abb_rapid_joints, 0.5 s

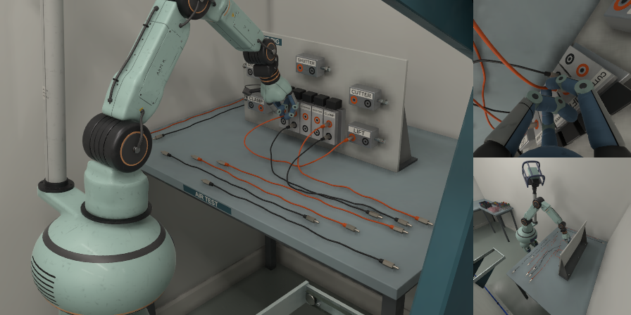R joints -8 25 98 -9 23 13, 596 70 107, 44 1 -90, 90 3 44, 16, tips 0 28 102, 7 -7 138, -8 -6 138. Torso joints 249. Base. Camera -644 -1115 778, 59 68 -43, 74 -67 -4
MoveAbsJ [-7.6,24.8,97.6,-9.1,23.2,13.0], vmax, fine, tool0;
g_MoveTo 16.0;
Set_thumb [0.0,28.0,102.0];
Set_index [7.4,-6.8,138.2];
Set_middle [-7.7,-6.4,138.5];
Set_torso [249.3];
Set_base [0.0,0.0,0.0];

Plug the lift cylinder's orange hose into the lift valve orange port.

MoveAbsJ [-7.3,27.1,93.7,-8.2,24.5,11.9], vmax, fine, tool0;
g_MoveTo 5.4;
Set_thumb [0.0,28.1,100.5];
Set_index [-1.1,-0.3,137.3];
Set_middle [0.8,0.6,137.5];
